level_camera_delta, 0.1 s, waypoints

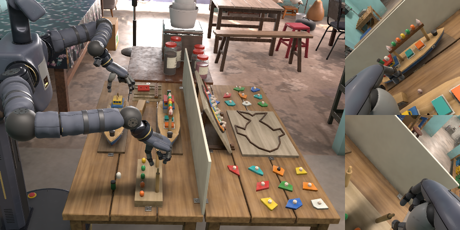R -6 747 1013, 0 100 0, 96 0 29, 18, tips 15 23 124, 15 70 125, 6 44 74, -10 40 66, -21 39 59. L -205 718 1517, 0 100 3, -100 1 -4, 82, tips 15 2 124, 23 -95 126, 6 -95 125, -10 -40 66, -22 -39 59. Camera 914, 3 48 88, 100 -6 0

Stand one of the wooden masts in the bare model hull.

R500502500500500500501t500500500i500500500m500500500r500500500l500500500 L514519572504498500500t500500500i500500500m500500500r500500500l500500500
